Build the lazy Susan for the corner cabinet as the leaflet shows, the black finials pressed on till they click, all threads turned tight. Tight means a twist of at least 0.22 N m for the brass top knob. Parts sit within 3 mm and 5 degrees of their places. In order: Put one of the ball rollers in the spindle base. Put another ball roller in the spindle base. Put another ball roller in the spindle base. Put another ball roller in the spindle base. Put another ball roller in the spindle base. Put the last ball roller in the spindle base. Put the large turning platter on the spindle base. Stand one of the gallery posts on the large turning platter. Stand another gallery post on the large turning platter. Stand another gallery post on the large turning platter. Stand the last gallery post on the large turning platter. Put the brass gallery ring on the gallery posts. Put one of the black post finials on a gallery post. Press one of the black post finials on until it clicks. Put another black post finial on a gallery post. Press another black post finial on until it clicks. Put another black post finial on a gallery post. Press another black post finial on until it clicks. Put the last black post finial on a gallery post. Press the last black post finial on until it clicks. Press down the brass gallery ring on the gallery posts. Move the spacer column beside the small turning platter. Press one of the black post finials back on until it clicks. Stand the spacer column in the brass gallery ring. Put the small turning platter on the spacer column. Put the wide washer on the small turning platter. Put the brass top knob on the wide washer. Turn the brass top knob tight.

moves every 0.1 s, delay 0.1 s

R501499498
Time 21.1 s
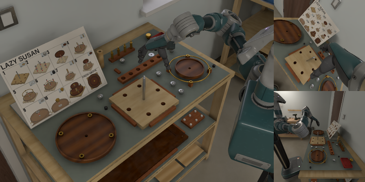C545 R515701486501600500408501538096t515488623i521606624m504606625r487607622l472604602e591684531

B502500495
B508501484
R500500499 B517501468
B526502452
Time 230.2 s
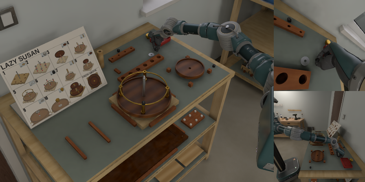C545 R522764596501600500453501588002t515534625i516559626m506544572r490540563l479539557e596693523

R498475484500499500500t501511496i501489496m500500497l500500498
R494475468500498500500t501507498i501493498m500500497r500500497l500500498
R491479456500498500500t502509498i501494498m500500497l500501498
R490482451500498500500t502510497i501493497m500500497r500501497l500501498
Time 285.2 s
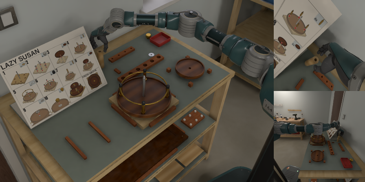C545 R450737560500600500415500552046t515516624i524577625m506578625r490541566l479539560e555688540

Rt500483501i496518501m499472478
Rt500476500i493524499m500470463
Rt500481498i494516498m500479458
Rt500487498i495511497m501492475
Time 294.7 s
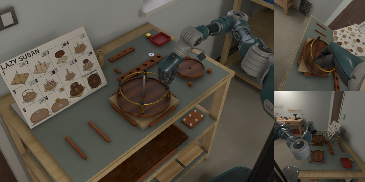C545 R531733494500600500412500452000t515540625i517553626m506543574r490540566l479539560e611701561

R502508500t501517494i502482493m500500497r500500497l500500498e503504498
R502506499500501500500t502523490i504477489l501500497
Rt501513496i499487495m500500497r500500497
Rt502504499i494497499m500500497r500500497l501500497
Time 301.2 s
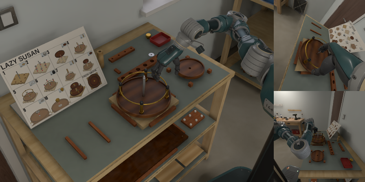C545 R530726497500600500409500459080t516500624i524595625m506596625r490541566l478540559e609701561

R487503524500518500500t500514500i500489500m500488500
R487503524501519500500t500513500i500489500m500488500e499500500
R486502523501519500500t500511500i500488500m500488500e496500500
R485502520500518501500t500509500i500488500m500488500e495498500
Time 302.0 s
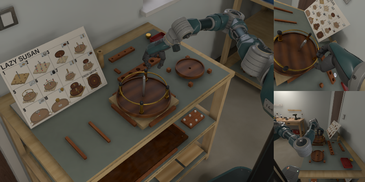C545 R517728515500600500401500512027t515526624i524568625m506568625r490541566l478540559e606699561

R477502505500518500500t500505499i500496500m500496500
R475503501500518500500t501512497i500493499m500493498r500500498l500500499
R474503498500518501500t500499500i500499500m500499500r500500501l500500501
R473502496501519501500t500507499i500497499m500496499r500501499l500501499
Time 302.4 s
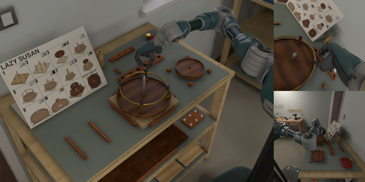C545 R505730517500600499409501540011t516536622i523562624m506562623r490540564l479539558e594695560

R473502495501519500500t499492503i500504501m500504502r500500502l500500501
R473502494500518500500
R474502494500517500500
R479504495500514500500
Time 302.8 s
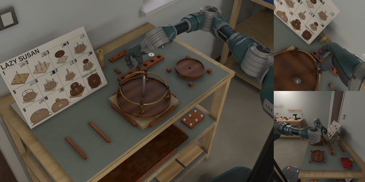C545 R493731515500600500423500564019t515530624i523565625m506565625r490540566l479539559e578691555

R486507497500510500500
R494507499t500499500
R499503499500502501500
hold
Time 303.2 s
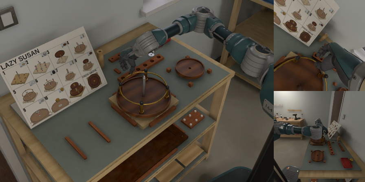C545 R487733514501600500431501572021t515529625i523565625m506566625r490540566l479539559e569689550

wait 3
R502499500
R502498500
R502498500
hold
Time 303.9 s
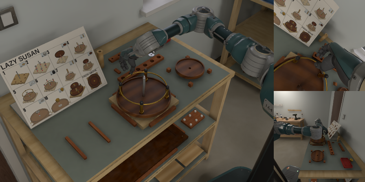C545 R487733514500600500431500573022t515528625i523565625m506566625r490540566l479539559e569689550

hold
R501507500
R501515500501500499500
R501519500
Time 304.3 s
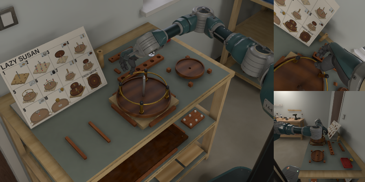C545 R488735515500600500432500573022t515528625i523565625m506566625r490540566l479539559e569689550

R501517499
R501510499
hold
hold
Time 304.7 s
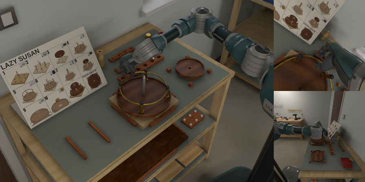C545 R487741514501600501431500573022t515528625i523565625m506566625r490540566l479539559e569689550

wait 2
Rt500506500i500496500m500495500
hold
Ri500496500m500495500
Rt500505500i500496500m500495500
Rt500505500i500496500m500495500
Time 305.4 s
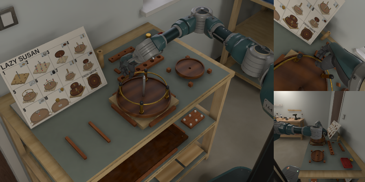C545 R487741514501600501431500573012t515534625i523561625m506561625r490540566l479539559e569689550

Rt500505500i500496500m500495500
Rt500505500i500495500m500495500
Rt500500499i500495500m500495500
Rt500500499i500495500m500500499
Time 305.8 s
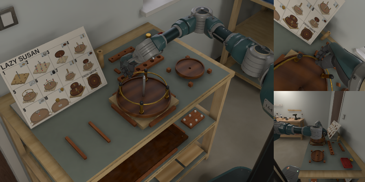C545 R487741514501600501431500573004t515538625i523557625m506556626r490540566l479539559e569689550

Rt500504499i500498500m500498499
Rt501510498i500499499m500497498r500500499
Rt501514496i499498498m499494498r500500497l500500498
R501500499t501514496i499496498l501500497
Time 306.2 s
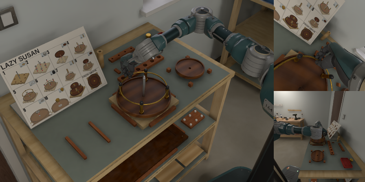C545 R487741514501600501432500573002t515537625i524554626m507555626r490540566l479539559e569689550

R499500498r500500497
R498500497m500493497r500500497l501501497
R497500496r500500497
R497500496t502512496r500500497l500500498
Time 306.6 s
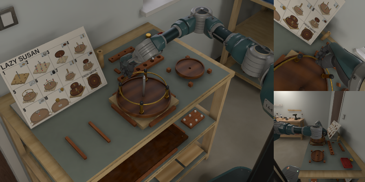C545 R487741514501600501431500573000t514539625i524554625m506555626r490540563l479539556e568689549

Rt503512496r500500497l500500498
hold
Rr500501497l500501498
hold
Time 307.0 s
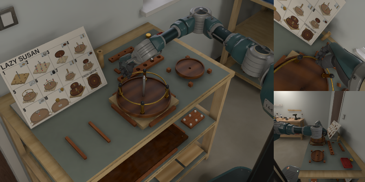C545 R486741513501600501432500573001t514539625i523554625m507555626r491540558l479540553e567689549

hold
R499500497r499501499l500501499
hold
R499500497
Rr500502499
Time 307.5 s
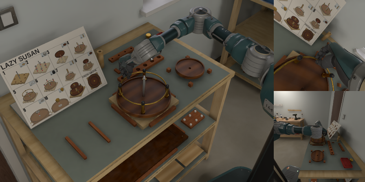C545 R486741513501600501432500573001t514539625i523553625m507555626r490541557l478541551e566689549

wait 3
Rt502506498i500498499m500496498
Rt501500500i500499500m500499500
Rt500499500i500501500m500501500
Rt500499500i500502500m500502500
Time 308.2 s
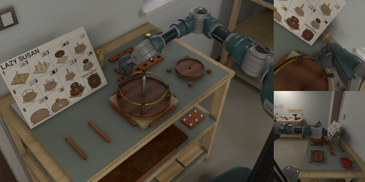C545 R486741513501600501432500573002t514538625i524553625m507555626r490543556l478541551e566689548

Rt500499500i500503500m500503500
Rt500498500i500504500m500503500
Rt501492499i500509500m500507499r500498504l500499502
Rt501488499i500514500m500511499l500498505
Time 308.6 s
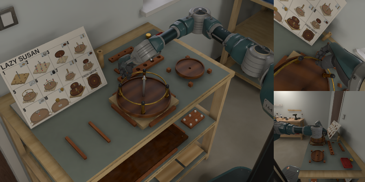C545 R485741512501600501431500573006t514536625i524556625m507558626r490543556l478541551e566689548

Rt501484499i500517500m500515499r500498507
Rt501486500i500514501m499514500
Rl501500502
Rt500496500r500500502
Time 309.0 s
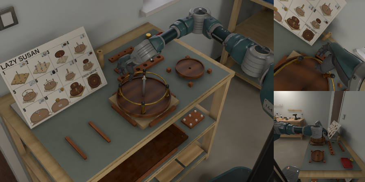C545 R485741513501600501431500573038t515520624i524574625m507573625r490540562l478539556e566689548

Ri500501500m500501500r500500502l500500502
Rr500500502l500500502
Rr500500502
hold
R501493500l501500501
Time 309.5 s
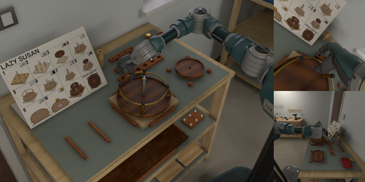C545 R485741513501600501431500573046t515516624i524577626m506577625r490540565l478539559e566689548

R500481502
R493478512
R482486527
R473495538
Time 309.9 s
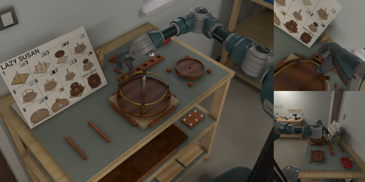C545 R484736515501600500431500573046t515516624i524577626m506577625r490540566l479539559e567689549

R470499542
R471500543
R471500543
R471500542
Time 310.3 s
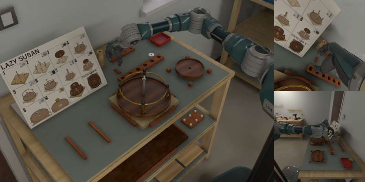C545 R471735531501600500432501573046t515516624i524577626m506577625r490540566l479539560e565689548

R470500542
R471500542
R472500541
R477502534
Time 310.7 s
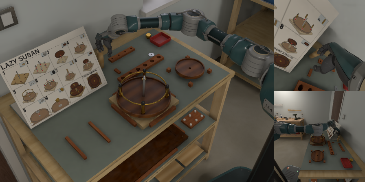C545 R456735551502600500431501573046t515516624i524577626m506577625r490540566l479539560e558688543

R485506522
R493506511501500502500
R498502504
R501499501500500501500
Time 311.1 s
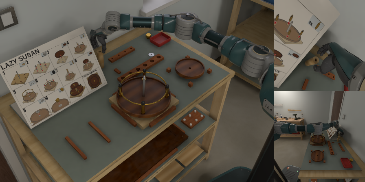C545 R450737560501600500431501573046t515516624i524577626m506577625r490540566l479539560e551689536

hold
hold
hold
hold
R502508498
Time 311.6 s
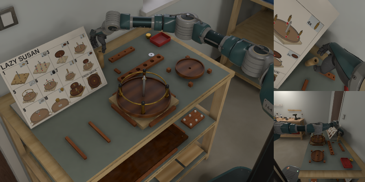C545 R449737560500600500431500573046t515516624i524577626m506577625r490540566l479539560e551689536

R501516498
R501519498501500499500
R502515499
R502508499500500500500
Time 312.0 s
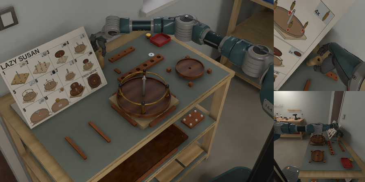C545 R449743560501600500431500573046t515516624i524577626m506577625r490540566l479539560e551690536

hold
R502499499
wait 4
R503499499
hold
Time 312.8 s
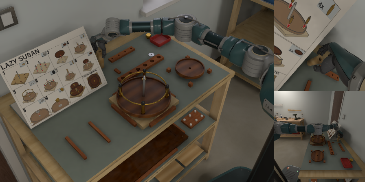C545 R449745560501600500431500573046t515516624i524577626m506577625r490540566l479539560e550691535

hold
hold
Rt500503500i500497500m500497500
Rt500505500i500494500m500495500
Rm500495500
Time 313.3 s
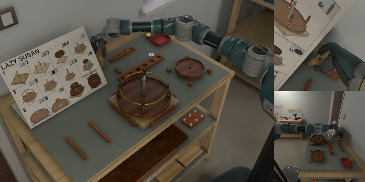C545 R449745560501600500431500573043t515517624i524576626m506576625r490540566l479539560e551691536

Rt500504500i500494500m500495500
Rt500504500i500494500m500495500
Rt500504500i500494500m500495500
Rt500504500i500494500m500495500
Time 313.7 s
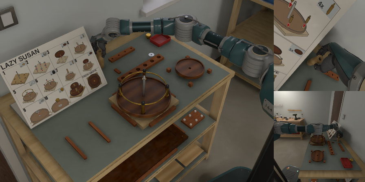C545 R449745560501600500431500573031t515523624i524568626m506570625r490540566l479539560e551691536

Rt500504500i500494500m500495500
Rt500499500i500498500m500495500
Ri500499499m500495500
Rt501510498i499494498m500497499r500500499l500500499
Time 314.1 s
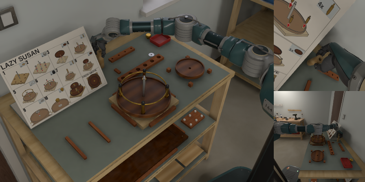C545 R449745560501600500431500573027t515523625i524564626m506564626r490540566l479539560e551691536

Rt501520495i499491497m500495497r500500497l500500497
R502497498t501520495i499490498
R504487497m500494497r500500497
R507476494i498490497r500500497l501500498
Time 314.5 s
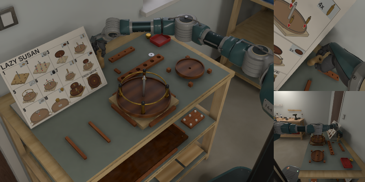C545 R449745560501600500431500573024t514525624i524564626m506565625r490540564l479539557e551691536

R517471483500498500500t503517496m500493497l501501498
R526472471500497500500i498489497r500500497l501501498
R531475464500496500500t503519495i498489497m499492497r500500497l500500498
R532477462500496500500t503521494i498488496m499491497l500500498
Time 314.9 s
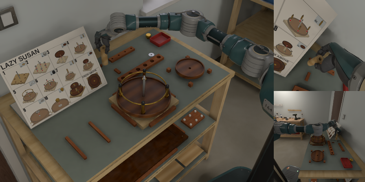C545 R455735553500600501430500571024t514525624i524563626m507564625r490540561l479540555e557689542

R532477462499495500500t503523493i497487495m499490496r500501497l500500498
R533477462499495499500l500501498
R533477462499496499500t504524493
R532477462500496499500r499501499
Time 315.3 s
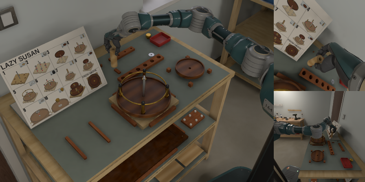C545 R469726538500600500425499566023t515525624i524563626m506564625r491541558l479540552e567688549

R532477462500495499500
R533477461499495499500r499501499l500501499
R533477461499496499500
R532477462499496500500
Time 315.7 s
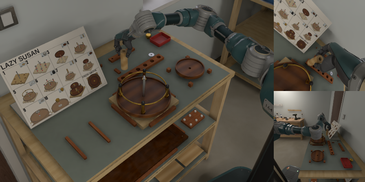C545 R484715521500600500421500561023t515525624i524563626m506564625r490542557l478542551e571688551

R532477462499495500500
R533478462499495499500
R532478462500496499500
R529480464500496499500
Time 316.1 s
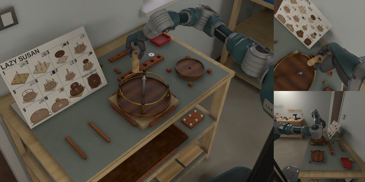C545 R498706506499600500417499556023t515525624i524563626m506564625r490542556l478542551e570688551

R522487472500496499500
R515494482
R508498491
R504499496
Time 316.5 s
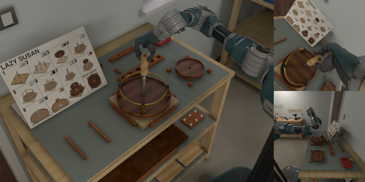C545 R505701496499600501415499553023t515525624i524563626m506564625r490542556l478542551e566686548

hold
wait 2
R500503500498500500500
R498507500497500499500
R499510500
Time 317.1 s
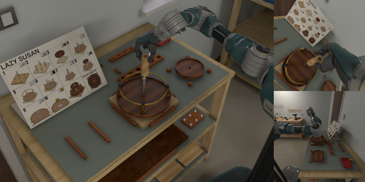C545 R506702495500600500415500553023t515525624i524563626m506564625r490542556l478542551e566686548

R501510500499500500500
R502508500t502523493i498486496m500491497r500501499
R501506500
R501504499
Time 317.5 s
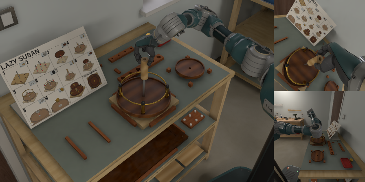C545 R505706496501600497415502553023t515525624i524563626m506564625r490542556l478542551e568687549

R501505499
R501507499
R501508500
R501506500
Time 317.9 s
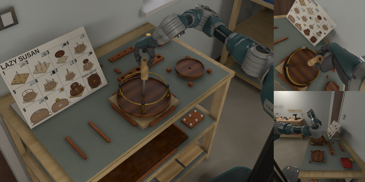C545 R505707495500600497415502553022t515526624i524562626m506564625r490543556l478542551e568687550

hold
hold
hold
hold
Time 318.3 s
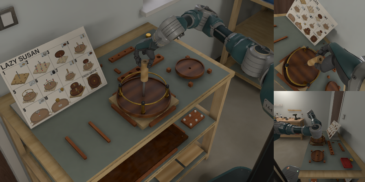C545 R505709496501600497415502553022t515526624i524561626m506564625r490543556l478542551e569687550

R502510499
R502521499501500500500
R501528499
R501529499
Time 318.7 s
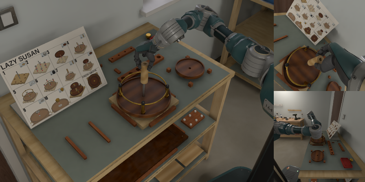C545 R505712496501600497415502553022t515526624i524561626m506564625r490543556l478542551e570688551

R501529499
R501528499501500500500
R502527499
R502524499
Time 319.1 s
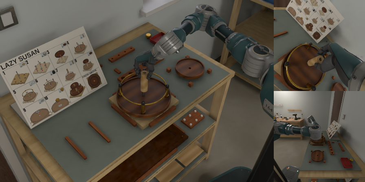C545 R505726495501600499415501553022t515526624i524561626m506564625r490543556l478542551e572688552

R502517500
R502511500500500499500
hold
hold
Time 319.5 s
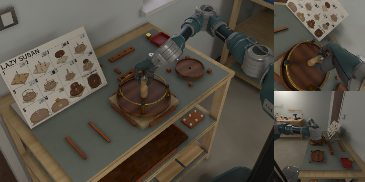C545 R505734495501600499415501553022t515526624i524562626m506564625r490543556l478542551e572688552

hold
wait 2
R502488499
R501476499
R501468499
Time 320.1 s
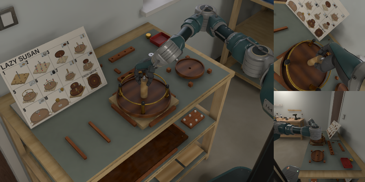C545 R505733495502600499415502553022t515526624i524562626m506564625r490543556l478542551e572688552

R501466499
R501466499
R501466499
R501466499
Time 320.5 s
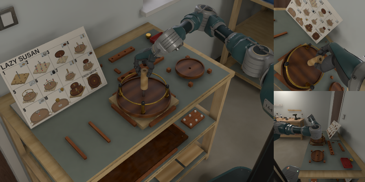C545 R505720495502600499415502553022t515526624i524562626m506564625r490543556l478542551e570688551

R501465499
R501465499
R503467502
R508476517500501500500
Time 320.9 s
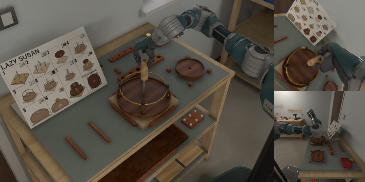C545 R505705495502600499415502553022t515526624i524562626m506564625r490543556l478542551e566687548

R514487533500503500500
R518496545500504500500
R519502549501503501500
R520504549501503501500
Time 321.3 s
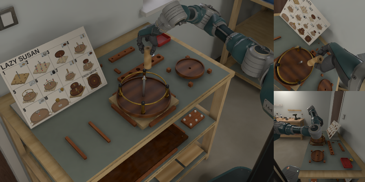C545 R509699507502600499417502555022t515526624i524562626m506564625r490543556l478542551e574687553

R520505549501504500500
R519506548500504500500
R519509547500504500500
R517517543501503500500
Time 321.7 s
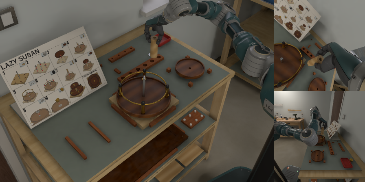C545 R515701526502600499419502559022t515526624i524562626m506564625r490543556l478542551e595688560

R515526537501503500500t504522493i497487495m500490496
R511535526
R507540515
R503543506e516518498
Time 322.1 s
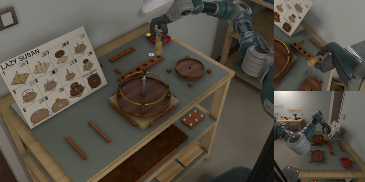C545 R522712545502600499422502563022t515526624i524562626m506564625r490543556l478542551e613689562

R501544501e511518499
R500544499500501501500e510509499
R501542499e507501499
R501534499e504504499
